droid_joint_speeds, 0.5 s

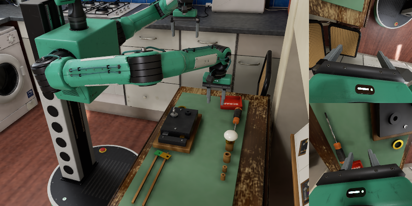R joints 102 6 -106 74 106 -79 -26, 637 51 846, 0 1 -100, -100 -2 0, 46. L joints 105 73 -74 122 111 -113 -33, 418 368 1022, 1 0 -100, -100 -5 -1, 110. Torso joints 479. Base. Camera 785 -1013 1469, -32 80 -51, 94 35 -5

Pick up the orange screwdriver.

[-0.14, -0.22, -0.01, -0.78, 0.04, -0.11, -0.50, 0.58, 0.00, 0.00, 0.00, 0.00, 0.00, 0.00, 0.00, 0.00, -0.001, 0.000, 0.000, 0.000]
